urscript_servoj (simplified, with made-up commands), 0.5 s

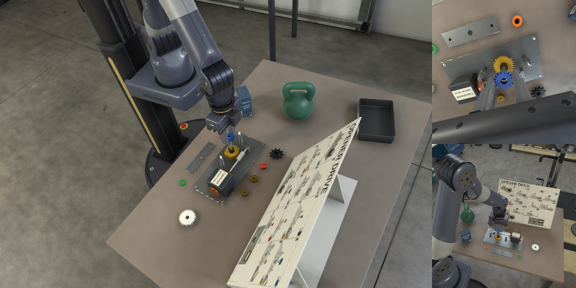R joints 31 34 101 0 46 -25, 400 -205 845, 0 0 -100, 10 99 0, 30. Torso joints 451. Base. Camera 754 -677 1541, -42 48 -77, 86 48 -17
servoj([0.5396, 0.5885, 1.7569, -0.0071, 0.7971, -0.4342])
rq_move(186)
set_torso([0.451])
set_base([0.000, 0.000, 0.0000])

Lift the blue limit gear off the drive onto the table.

servoj([0.6034, 0.6862, 1.5716, -0.0064, 0.8837, -0.4990])
rq_move(255)
set_base([0.000, 0.000, -0.0001])
